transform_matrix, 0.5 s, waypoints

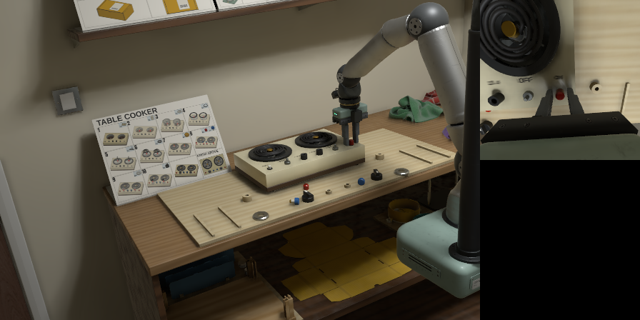R 511 39 98, 1 0 -100, -2 -100 0, 28. Base. Camera -776 1033 690, 85 -38 -36, -45 -89 -11
matrix: 1.000 -0.016 0.007 0.511 -0.016 -1.000 -0.002 0.039 0.007 0.002 -1.000 0.098; gripper: 0.028
base: 0.000 0.000 0.000

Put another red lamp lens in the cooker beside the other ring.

matrix: 1.000 -0.016 0.006 0.501 -0.016 -1.000 -0.004 0.074 0.006 0.004 -1.000 0.127; gripper: 0.032
base: 0.000 0.000 -0.001
